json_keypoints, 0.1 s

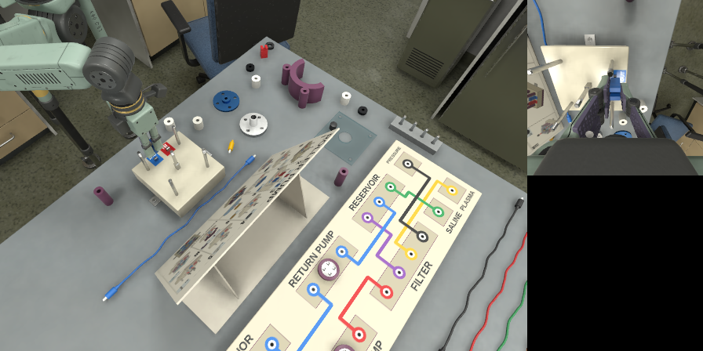R 722 -95 119, 0 0 -100, -100 -1 0, 15. Base. Camera 1197 -261 783, -29 37 -88, 76 65 3
{"arm": {"points": [721.7, -95.3, 239.0, 739.2, -95.0, 119.0, 704.1, -95.2, 119.0]}, "base": [0.0, 0.0, 0.000]}

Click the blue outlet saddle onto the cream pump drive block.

{"arm": {"points": [722.0, -95.3, 236.4, 732.4, -95.0, 116.4, 711.9, -95.1, 116.4]}}
